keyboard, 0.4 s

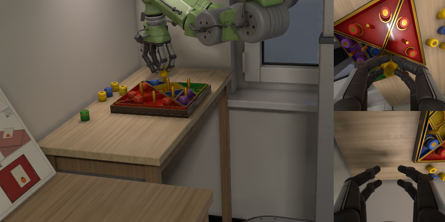R -84 486 1973, -17 98 6, -35 0 -94, 38, tips 18 -27 147, 18 27 147, -18 26 146, -18 -27 146. L -54 493 1753, 3 100 4, -71 0 70, 2, tips 18 12 144, 18 -6 142, -18 -19 146, -18 19 147. Base. Camera 1340, -2 34 94, 100 6 0

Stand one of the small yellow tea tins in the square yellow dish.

R> x1 L> d30 f30 w9 e11 x1
